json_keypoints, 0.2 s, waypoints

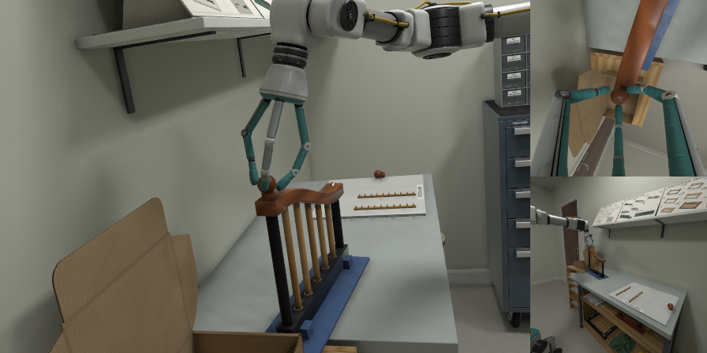R 788 -258 332, 34 5 -94, -59 79 -17, 37, tips 0 -25 199, 21 12 200, -22 13 199. Base. Camera 948 562 560, -18 -95 -25, -96 22 -14
{"arm": {"points": [747.7, -263.5, 444.6, 805.0, -280.2, 336.7, 771.6, -235.4, 326.9], "thumb": [0.0, -25.2, 199.2], "index": [21.0, 12.1, 199.7], "middle": [-21.6, 12.5, 199.5]}, "base": [0.0, 0.0, 0.000]}

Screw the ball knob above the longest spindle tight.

{"arm": {"points": [747.7, -263.9, 444.5, 810.0, -263.1, 339.2, 765.6, -253.8, 323.9], "thumb": [0.0, -21.1, 199.2], "index": [16.0, 9.1, 199.7], "middle": [-17.5, 9.9, 199.5]}, "base": [0.0, -0.1, 0.000]}
